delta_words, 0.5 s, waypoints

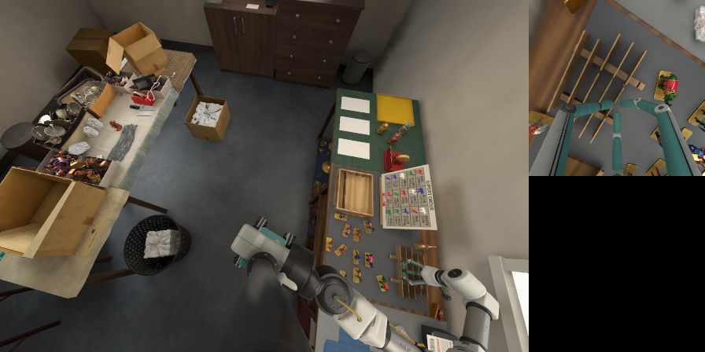R 737 1053 -128, -1 100 0, -98 -1 21, 15, tips 0 -14 199, 12 7 200, -12 7 199. Base. Head 30 69. Camera 1134, -1 93 37, 100 1 0

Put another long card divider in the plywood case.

R right 1 down 36 away 1 tipaway 0t500501500i500501500m500500500 B500500500
